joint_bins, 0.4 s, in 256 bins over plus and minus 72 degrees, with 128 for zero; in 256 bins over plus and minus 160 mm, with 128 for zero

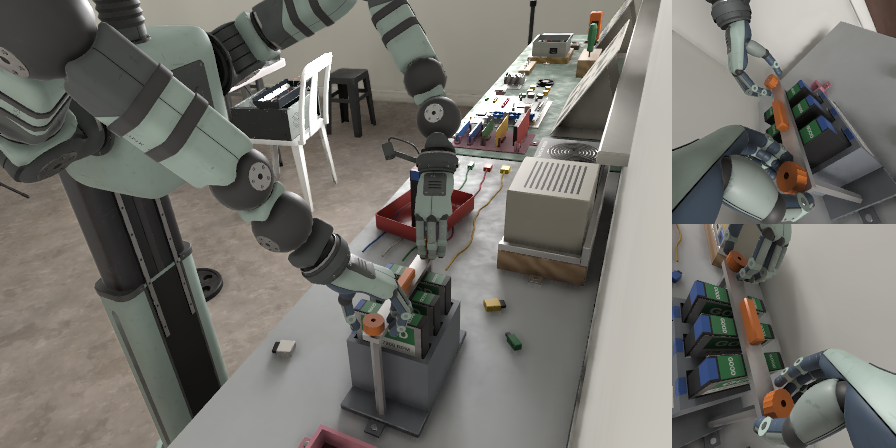R joints 128 18 22 113 6 11 -40, 506 -111 186, -2 0 -100, 84 54 -1, 36, tips 13 16 104, 18 64 106, 3 64 105, -11 63 102. L joints 121 23 26 98 -3 -20 -79, 509 89 186, -1 0 -100, -29 96 0, 35, tips 13 -16 104, 17 -64 106, 3 -63 105, -10 -63 102. Torso joints 817. Base. Camera 758 -570 650, -46 73 -51, 87 48 -11

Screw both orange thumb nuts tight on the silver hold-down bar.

118 128 119 96 95 63 62 111 128 128 128 128 128 128 128 128 128 128 128 128 134 121 140 152 167 188 210 112 128 128 128 128 128 128 129 128 128 128 128 128 128 128 128 128
